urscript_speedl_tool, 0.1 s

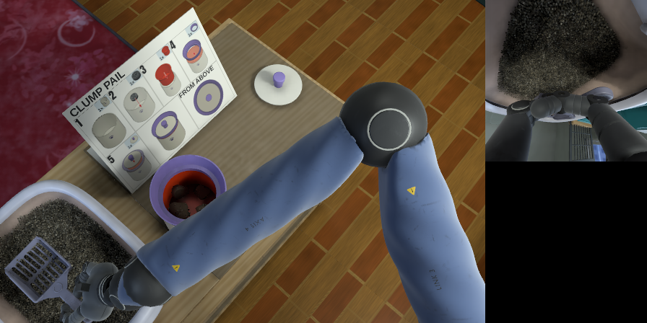R -360 1024 130, -63 78 6, -9 0 -100, 0, tips 0 -3 165, 15 -28 117, -15 32 178. Base. Camera 1173, 0 92 40, 100 0 0

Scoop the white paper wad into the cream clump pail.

speedl(in_tool([0.093, -0.254, -0.086, 0.20, -0.39, -0.17]), a=5)
rq_move(255)
set_thumb([0.000, 0.000, 0.000])
set_index([0.000, 0.000, 0.000])
set_middle([0.000, 0.000, 0.000])
set_base([0.000, 0.006, 0.00])
